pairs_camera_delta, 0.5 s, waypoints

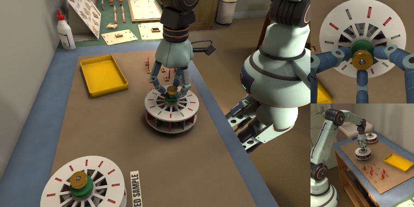R 49 -43 580, 1 74 67, -44 61 -66, 38, tips 0 -26 146, 23 14 147, -24 14 147. Base. Camera 487, 0 -75 -66

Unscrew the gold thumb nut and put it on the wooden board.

position x=+0 y=+0 z=+0 rotation rx=+0.3 ry=+51.1 rz=+45.5 grip=-1 thumb thumb_x=+0 thumb_y=+1 thumb_z=+0 index index_x=+0 index_y=+0 index_z=+0 middle middle_x=+0 middle_y=+0 middle_z=+0 | base forward=+0 left=+0 turn_left=+0.0
